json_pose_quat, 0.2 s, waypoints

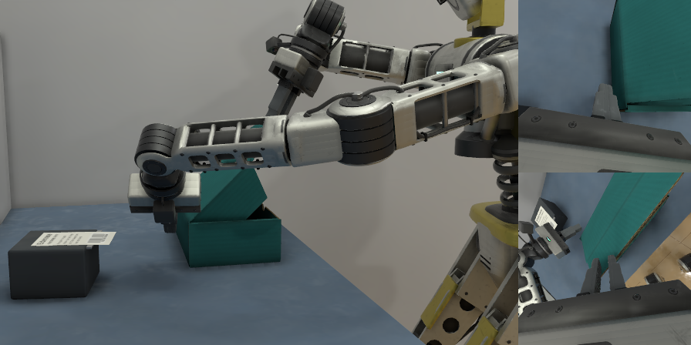R 429 63 243, 44 12 -89, -42 -85 -32, 14. L 604 151 72, 5 -70 -71, -100 -7 0, 0. Base. Camera 431 1190 329, 2 -99 -16, -100 -2 0
{"right": {"position": [0.429, 0.063, 0.243], "rotation": [0.117, -0.940, 0.249, -0.201], "gripper": 0.014}, "left": {"position": [0.604, 0.151, 0.072], "rotation": [0.260, 0.676, -0.630, 0.280], "gripper": 0.000}, "base": [0.000, 0.000, 0.000]}

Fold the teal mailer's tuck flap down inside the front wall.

{"right": {"position": [0.423, 0.061, 0.234], "rotation": [0.129, -0.933, 0.252, -0.224]}, "left": {"position": [0.595, 0.142, 0.062], "rotation": [0.261, 0.674, -0.633, 0.279]}}
